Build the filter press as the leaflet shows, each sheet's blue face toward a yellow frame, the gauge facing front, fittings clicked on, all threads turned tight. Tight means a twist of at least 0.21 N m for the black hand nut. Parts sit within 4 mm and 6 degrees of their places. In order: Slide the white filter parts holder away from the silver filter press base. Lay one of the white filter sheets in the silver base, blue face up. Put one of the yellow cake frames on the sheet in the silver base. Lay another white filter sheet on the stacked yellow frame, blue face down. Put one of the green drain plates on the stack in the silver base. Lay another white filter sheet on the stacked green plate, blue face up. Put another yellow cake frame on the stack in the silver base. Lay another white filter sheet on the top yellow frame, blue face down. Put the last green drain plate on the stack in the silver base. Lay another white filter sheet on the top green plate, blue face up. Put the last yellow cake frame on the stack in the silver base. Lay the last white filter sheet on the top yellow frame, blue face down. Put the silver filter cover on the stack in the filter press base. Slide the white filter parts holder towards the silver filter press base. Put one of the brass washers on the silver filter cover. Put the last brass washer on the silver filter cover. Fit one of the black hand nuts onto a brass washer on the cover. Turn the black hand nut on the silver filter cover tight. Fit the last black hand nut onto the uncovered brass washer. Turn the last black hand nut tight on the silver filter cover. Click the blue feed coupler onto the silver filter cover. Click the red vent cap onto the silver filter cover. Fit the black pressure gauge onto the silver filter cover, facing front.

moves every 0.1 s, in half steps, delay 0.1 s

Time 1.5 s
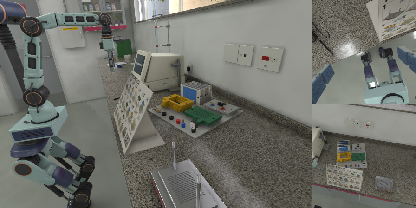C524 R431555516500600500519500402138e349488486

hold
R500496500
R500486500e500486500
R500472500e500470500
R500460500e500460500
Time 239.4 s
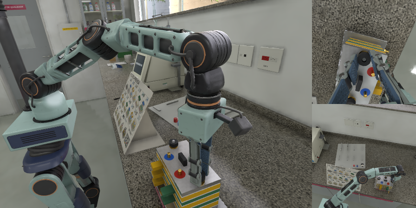C524 R522579326501600499427500432028e460506391

R497504506502616502500e511518506
R497504508502616502500
R499504508502616502500
R499504508502618502500
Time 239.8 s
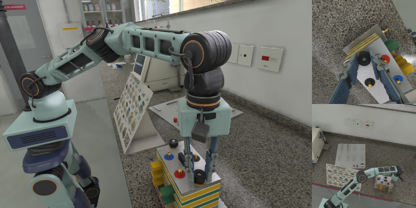C524 R522579326501600499401501514028e462508393

R499504506502616502500
R499504506504614503500e508520499
R501504506502616502500
R501504506502618502500
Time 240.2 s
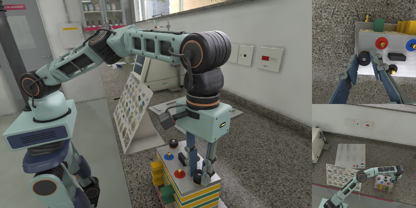C524 R521579326501600499458501591028e464511394

R501506506502616502500
R501506504502616502500
R501506504502606502500
R499506504502568502500e504514501
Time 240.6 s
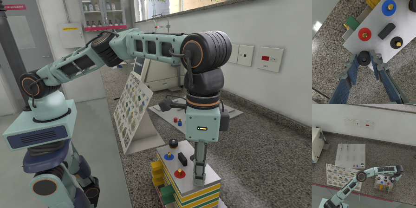C524 R521579327500600499543501590028e464512394

hold
hold
R499506504502500500500
hold
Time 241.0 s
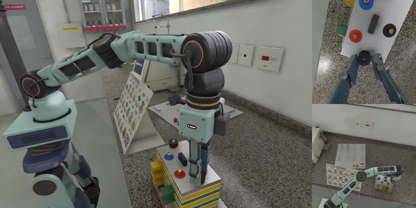C524 R521579327500600499560501580028e465513395

hold
R500502502502498500511
R500500502502490500500
R500498502502450500500
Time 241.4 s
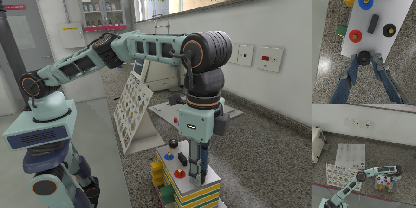C524 R521579327500600499561500580029e465513395

R500498500502408500500
R500500498502390498500
R500500498502386498500e494494497
R500498500500388498500
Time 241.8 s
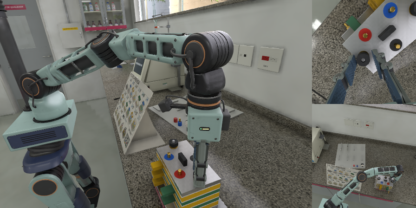C524 R521579327500600500496500600040e464512393

R502500502500386498500
R500500500500384498500
R500500498500386498500e497494495
R500498500500386500500
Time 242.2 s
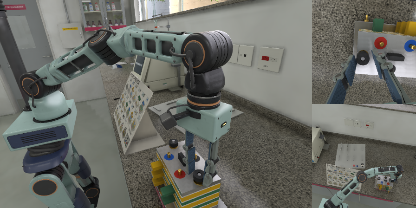C524 R521579327500600500429500570040e463509393

R500500500500388500500
R500500500502386498500
R500498500502386498500
R500498500500386498500e497492495
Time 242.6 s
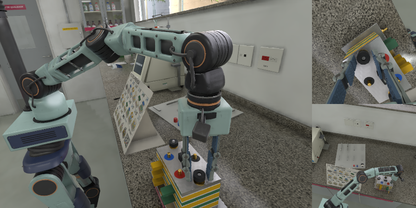C524 R521579327500600500400500491040e461508391

R500500500500386498500
R500500500500388500500
R500500498500388500500
R500500500500388498500
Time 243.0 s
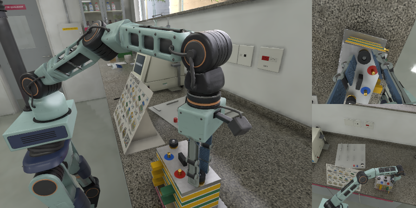C524 R521579327500600500451500413040e460505389

R500500500500384498500
R500498500500386500500e497494493
R500500500500386500500
R502502500500384498500
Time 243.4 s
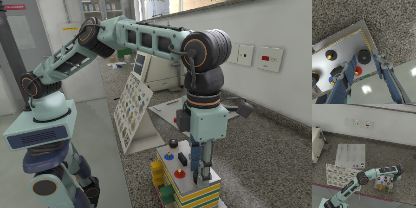C524 R521579327500600500535500406040e458503388

R500500500500386498500
R498498500500388500500
R500498500500386500500e495498491
R500500498500388500500
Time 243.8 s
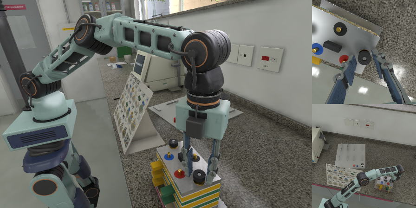C524 R521579327500600500594500467040e456501385

R500500500500396500481
R500498500502434498500
hold
R500500500500498500500
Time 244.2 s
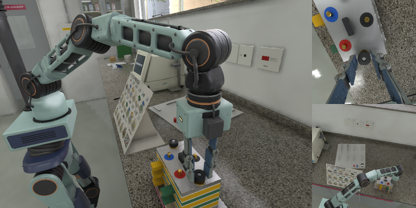C524 R521579327500600501596500528030e455501383

hold
hold
R500500500500508500500
R500500500500548500500
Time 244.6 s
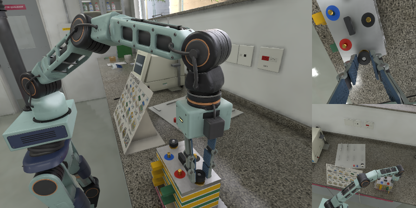C524 R521579327500600500596500528029e455501384

R500500500500590502500
R500502500500612502500e512510514
R498502500500616502500
R498502500499616504500
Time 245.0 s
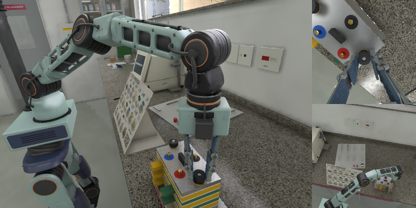C524 R522579327501600500596499472029e456502385

R498502500499612504500
R498502502499614504500
R498502502502612502500
R498502502502612502500e511516510
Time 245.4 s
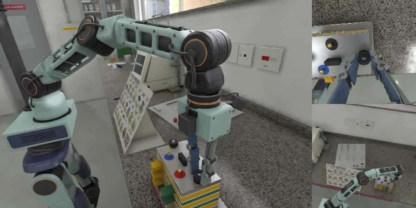C524 R522579327501600499529499404029e458503388

R498502502502614502500
R498502502502614502500
R497502504502612502500
R497504504502616502500
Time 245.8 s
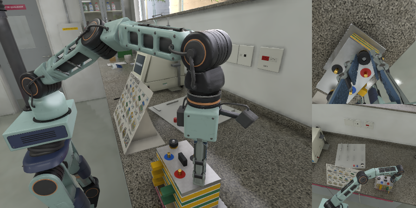C524 R522579326501600499446500416029e460505390

R497504504502614502500
R497504504502612502500e509518507
R497504504502614502500
R497504504502614502500
